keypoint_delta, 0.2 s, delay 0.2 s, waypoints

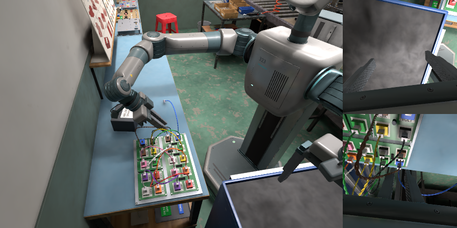R -36 596 539, 57 82 10, -16 0 99, 24. L 309 446 170, 0 100 0, -47 0 88, 128. Base. Camera 1509, -1 70 72, 100 1 0

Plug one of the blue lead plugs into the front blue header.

R447422496499501496496501505 L500500500500500500500500500 B500500500
